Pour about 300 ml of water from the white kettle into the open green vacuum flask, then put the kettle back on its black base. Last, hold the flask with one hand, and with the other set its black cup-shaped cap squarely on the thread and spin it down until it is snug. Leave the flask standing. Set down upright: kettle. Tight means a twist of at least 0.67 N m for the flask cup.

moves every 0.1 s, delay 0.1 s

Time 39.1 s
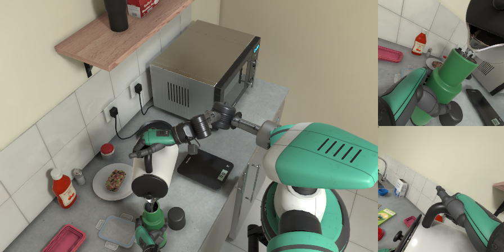C546 R460716424448583478415449509000t566596578i522548579m505543575r488539569l471541565e531739498 L468787409539542582590501456057t515489624i521418625m505415625r487412621l473413609e538788311

R502496496505500499500
R502495496505500499500 Lt504455488m499517496
R502495496505500499500
R502496496
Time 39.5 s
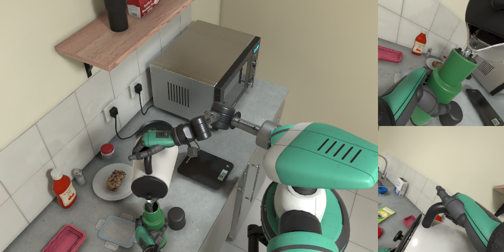C546 R460716423448584481414449507000t566596578i522548579m505543575r488539569l471541565e530737497 L468787409539542582590501456057t515489624i521418625m504415625r487412621l473413609e538788311

R502496497505500499500
R502496497505500499500
R502495496505500499500
R502497496
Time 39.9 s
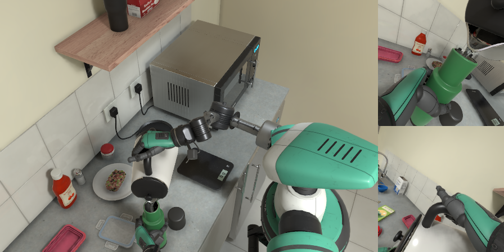C546 R460715422449584484414449505000t566596578i522548579m505543575r488539569l471541565e529736495 L468787409539542582590502456057t516489624i521418625m503415625r487413621l473414609e538788311

R502497498
hold
Lt502455488i500524497m501517496l500501500
hold
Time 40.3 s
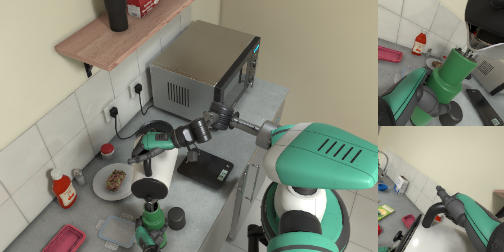C546 R460715421449585485414449505000t566596578i522548579m505543575r488539569l471541565e529735494 L469787409539542582590502456057t516489624i521418625m503415625r487413621l473414609e538788311

hold
hold
hold
hold
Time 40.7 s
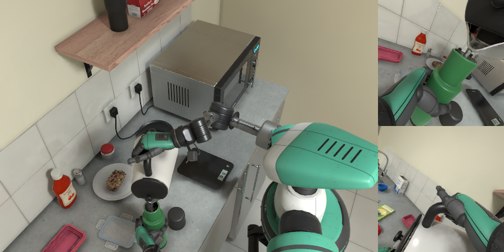C546 R460715421449585485414449505000t566596578i522548579m505543575r488539569l471541565e529735494 L469787409539542582590501456057t516489624i521418625m504415625r487413621l473414609e538788311

hold
hold
hold
Lt501455488r501508499l500502500
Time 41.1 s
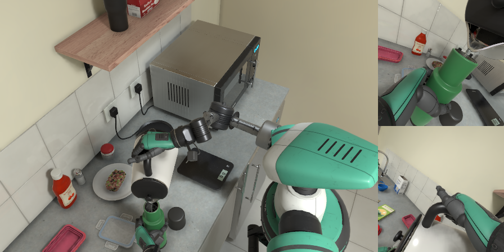C546 R460715421449585485414449505000t566596578i522548579m505543575r488539569l471541565e529735494 L469787409539542582590501456057t516489624i521418625m504415625r487413621l473414609e538788311

hold
hold
hold
Ll500503501
